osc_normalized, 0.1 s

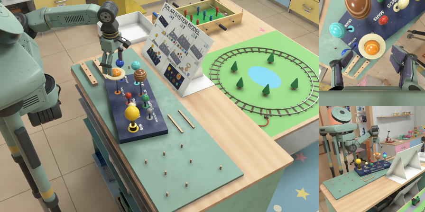R 586 68 190, 0 0 -100, -91 -41 0, 98. Base. Camera -17 -914 1029, 48 55 -69, 75 -66 0

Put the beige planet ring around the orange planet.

[0.002, 0.001, 0.119, 0.000, 0.000, 0.000, -1.00, 0.000, 0.000, 0.000]
